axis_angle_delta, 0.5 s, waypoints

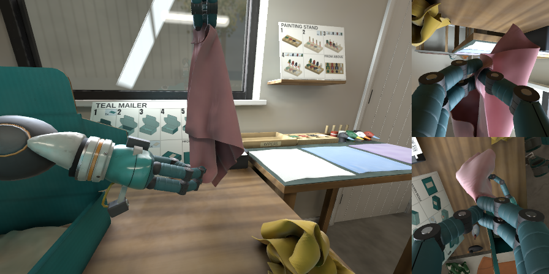R 446 -157 402, -1 0 -100, -89 45 1, 0, tips 0 -5 142, 12 4 144, -12 4 144. L 429 -128 133, 5 -92 -38, 100 5 0, 0, tips 0 4 146, 12 -6 147, -12 -5 147. Base. Head -25 15. Camera 190 -39 276, 88 -41 -26, -42 -91 0

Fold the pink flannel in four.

right position: 2.0 -1.7 -1.7; rotation: 0.00 0.00 -1.00 6.8; thumb: 0.0 1.4 -0.8; index: 0.0 -1.1 -0.5; middle: 0.0 -1.2 -0.6
left position: -1.3 1.6 1.8; rotation: 0.97 0.08 0.22 8.4; thumb: 0.0 -2.4 -1.5; index: 0.0 1.8 -0.9; middle: 0.0 1.9 -1.0
base: 0.0 0.0 0.0
head: 0.1 0.1
